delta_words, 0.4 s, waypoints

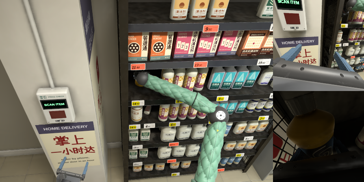R 55 807 1202, -3 41 91, 100 0 3, 82. L -302 968 571, 10 7 99, 97 21 -11, 110. Camera 1141, 2 63 78, 100 -3 0

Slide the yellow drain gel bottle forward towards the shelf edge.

R up 7 near 14 tipaway 0 close 9 L right 1 away 2 tipaway 0
